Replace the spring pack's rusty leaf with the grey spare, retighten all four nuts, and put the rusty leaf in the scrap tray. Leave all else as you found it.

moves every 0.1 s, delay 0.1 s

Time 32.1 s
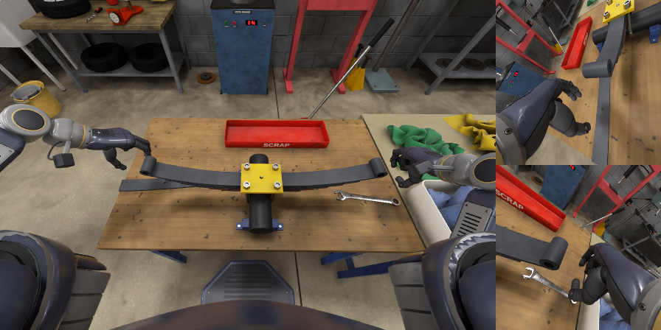C556 R609619326500600505510495599018t517524607i517569607m506544574r490540566l479539560e592620242 L416615338500600500417500444058t515490625i523416625m507417625r490459566l479461559e374563252 E500556

R498536500501502500500e450524508 L519482499500517500500
R498535500501502500500e451519508 L519482499500517500500
R499534499501502499500e454514507 L519482499500517500500
R499532498501502499500e459510505 L518483500500516500500
R499529497501502500500e467506502 L517485499500514500500
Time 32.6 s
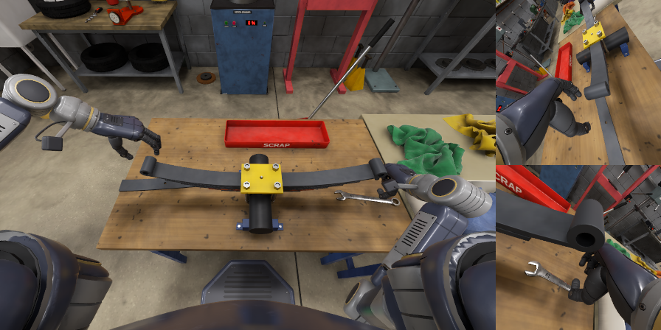C556 R608639326501600507514493599018t517524607i517569607m506544574r490540566l479539560e566630246 L426605338500600500403500474058t515490625i523416625m507417625r490459566l479461559e375559263 E500556

R500521498e480502501 L512489499500510500500
R501509499 L505495499
L501499499500501500500
hold
R500499499
hold
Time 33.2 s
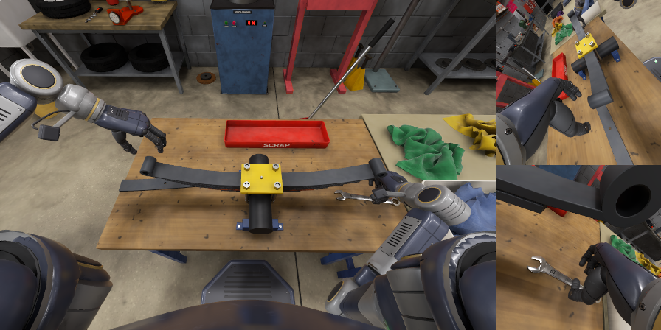C556 R608645326501600507515493599018t517524607i517569607m506544574r490540566l479539560e561631246 L429602338500600500401500483058t515490625i523416625m507417625r490459566l479461559e376558266 E500556

L501499499
hold
hold
R501499498
L500499498
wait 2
R500503499
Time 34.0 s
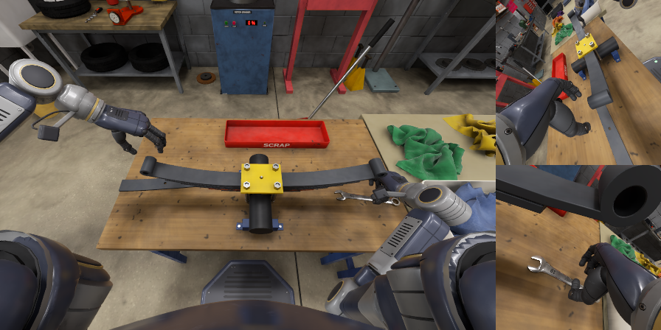C556 R608644326501600507515493599018t517524607i517569607m506544574r490540566l479539560e561631246 L429602338500600500401500483058t515490625i523416625m507417625r490459566l479461559e376558266 E500556

R501515499
R502526498
R501529498
R501526499
R501518499
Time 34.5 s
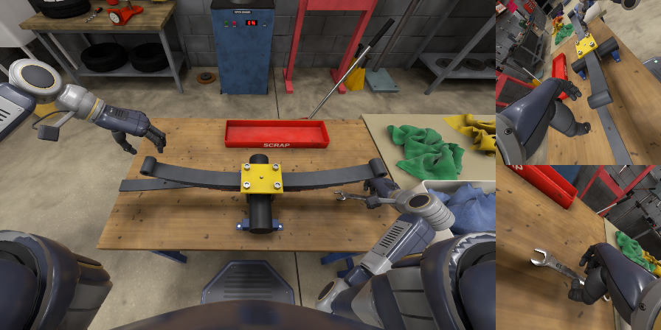C556 R608655325501600507514493599018t517524607i517569607m506544574r490540566l479539560e555631246 L429602338500600500401500483058t515490625i523416625m507417625r490459566l479461559e376558266 E500556

R500511499
R500505499 L501499499
R500501499500499500500
hold
hold
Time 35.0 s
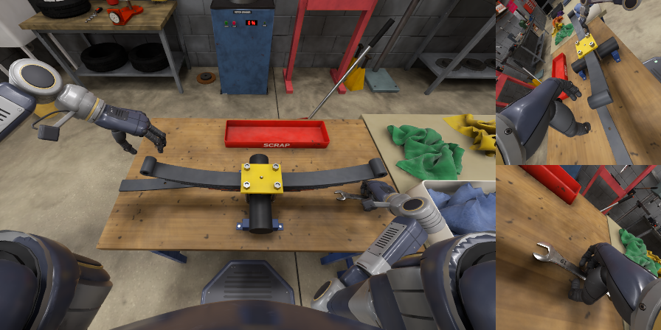C556 R608660325501600507514493599018t517524607i517569607m506544574r490540566l479539560e553631246 L430602338500600500401500483058t515490625i523416625m507417625r490459566l479461559e376558266 E500556

Rt500505500i500496501
hold
Ri500495500
Rt500502500i501494500
Rt500501500
Rt500502500i501495500
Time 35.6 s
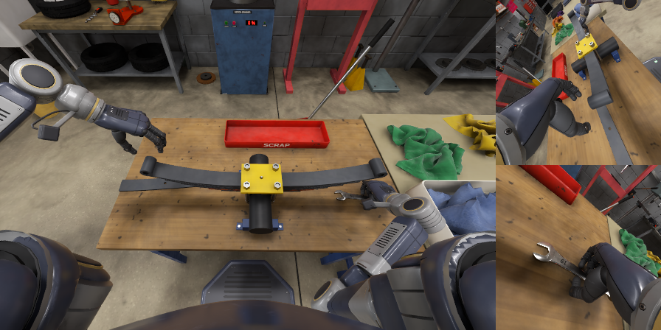C556 R608660325501600507514493599010t517529607i518563608m506544574r490540566l479539560e553631246 L430602338500600500401500483058t515490625i523416625m507417625r490459566l479461559e376558266 E500556

Rt500503500i500501500
Rt500503499
Rt500500499i500498499
Rt501502498i501493498m500500498r500500498l500500498
Rt501505497i502490496m500500497r500500497l501500497
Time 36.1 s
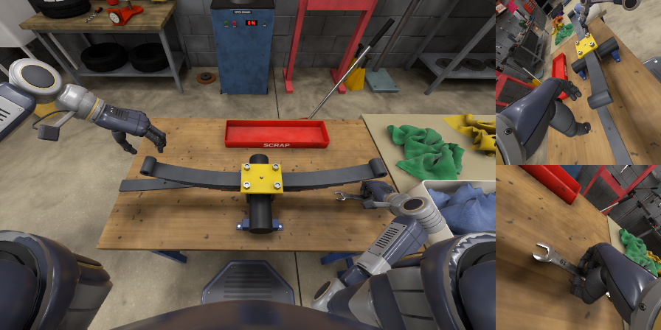C556 R608660325501600507514493599007t517531606i518561608m506544574r490540566l478539559e553631246 L430602338500600500401500483058t515490625i523416625m507417625r490459566l479461559e376558266 E500556

Rt501508497m500500497
Rt501509496i502490495m500500497r500500497l501501497
Ri501490495m500500497r500500497
R501498499m500500497l500500498
R501495499m500500497r500500497l500500498
